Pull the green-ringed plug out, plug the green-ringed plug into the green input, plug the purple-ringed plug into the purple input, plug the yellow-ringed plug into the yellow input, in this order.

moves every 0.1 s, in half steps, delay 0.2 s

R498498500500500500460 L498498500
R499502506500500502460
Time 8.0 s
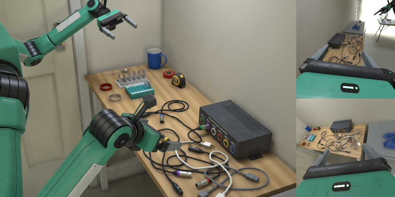C530 R509651467554551567571515431110e417689404 L474649656564527428423518438110e361681679

R503508519502500502460
R512516539503500507460
R518526558506502511500
R526538575507502515500
R529546590507502517500
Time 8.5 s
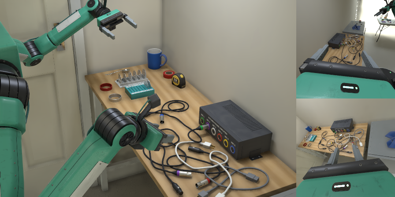C530 R511654473552552568571518432035e419688404 L474649656564527428423518438110e361681679

R532550599507502517500 L496498501
R533550601509502518500
R533552601509502520500e574446496
R533552601509504520500e581440502
R532552597507504517500e584452517
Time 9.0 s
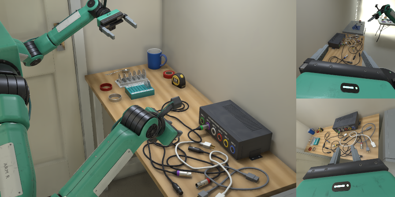C530 R520667498544555571565535432034e432680403 L474649656564527428423518439110e361681679

R529550592507502517500e581484536
R529552592507502519500e577526562
R532554597507502519500e569562585
R531556603505502519500e562578602
R531556605505502519500
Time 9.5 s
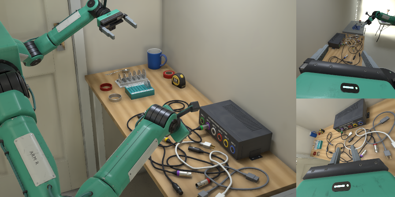C530 R529682522536558573555550433034e452673409 L474649656564527428423518439110e361681679

R531558603505504519500
R531558601505504519500
R531560601505504519500 L498498498
R532560599505504519500
R530560596505504517500
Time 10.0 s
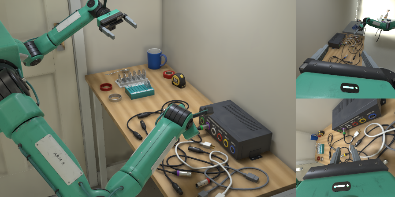C530 R538698548527560575543562434034e465690436 L474649656564527428423518438110e360681679

R528558594503502517500 L496498499
R526554586502502514500
R520546570502502511500
R513534553501502506500
R507518530
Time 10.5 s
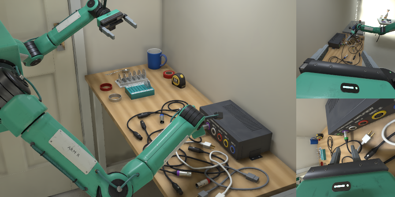C530 R546714572519562576532570435034e472698462 L474649656564527428423518438110e360681679

R504508515
R501504504
R500500502
hold
R500498500
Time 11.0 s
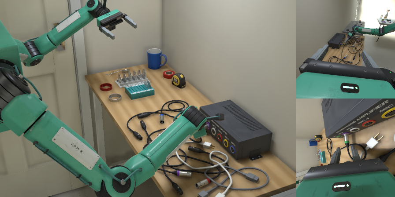C530 R548718578519562576530570435034e473699471 L474649656564527428423518438110e360681679

hold
R498498500
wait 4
R498496498
R496496497
hold
hold
hold
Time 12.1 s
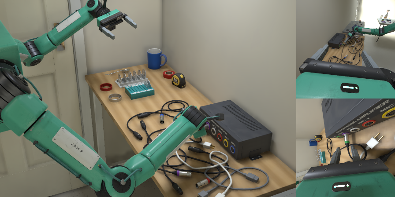C530 R548718579519562576530570435034e473699471 L474649656564527428423518439110e360681679

R504502503502502502495
R509510510502504502500
R515518517
R516522523500504500500
R514522525
R508520524
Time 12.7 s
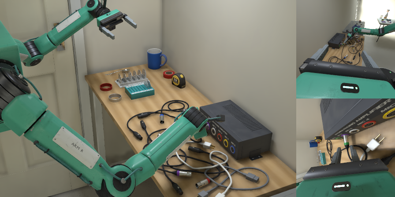C530 R550720581519562576528571435029e474699474 L474649656564527428423518438110e360681679

R506512515
R500508510
hold
hold
hold
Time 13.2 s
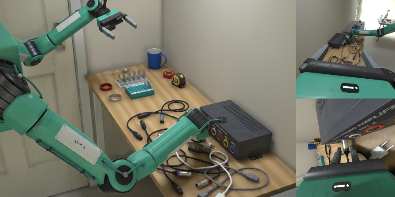C530 R553725586520562576527571435029e474699480 L474649656564527428423518438110e360681679

R500498498500502500471
hold
hold
hold
hold
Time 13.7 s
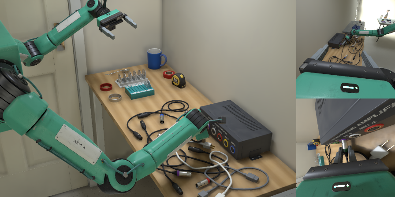C530 R553725586521562576526571435018e474699480 L474649656564527428423518438110e360681679

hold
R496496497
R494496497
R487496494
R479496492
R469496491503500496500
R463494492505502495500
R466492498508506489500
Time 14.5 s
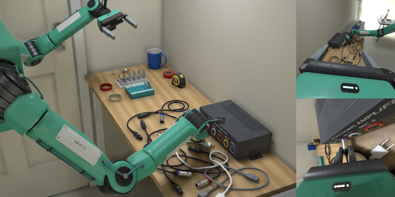C530 R552725586522562576526571435018e473700479 L474649657564527428423518438110e360681679

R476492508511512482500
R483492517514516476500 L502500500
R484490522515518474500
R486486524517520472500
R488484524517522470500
